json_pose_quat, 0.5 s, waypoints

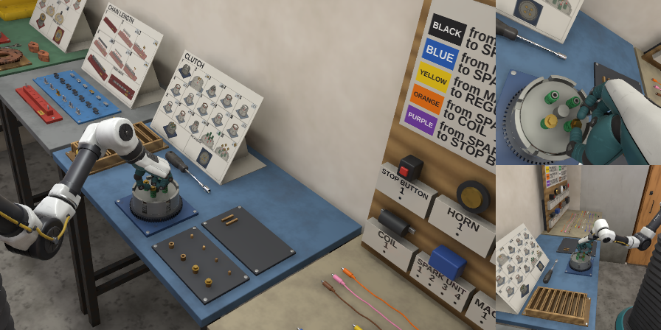R 517 -326 951, -5 7 -100, 57 -82 -8, 5, tips 17 32 107, 19 60 107, 7 45 64, -10 43 56, -22 42 52. Base. Camera -544 -845 1852, 80 20 -57, 28 -96 7
{"arm": {"position": [0.517, -0.326, 0.951], "rotation": [0.039, -0.953, -0.300, 0.014], "gripper": 0.005, "thumb": [0.017, 0.032, 0.107], "index": [0.019, 0.060, 0.107], "middle": [0.007, 0.045, 0.064], "ring": [-0.010, 0.043, 0.056], "little": [-0.022, 0.042, 0.052]}, "base": [0.000, 0.000, 0.000]}

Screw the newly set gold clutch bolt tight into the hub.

{"arm": {"position": [0.521, -0.327, 0.951], "rotation": [0.023, -0.624, -0.780, 0.026], "gripper": 0.007, "thumb": [0.017, 0.032, 0.106], "index": [0.019, 0.061, 0.108], "middle": [0.007, 0.045, 0.071], "ring": [-0.010, 0.040, 0.063], "little": [-0.021, 0.039, 0.057]}}
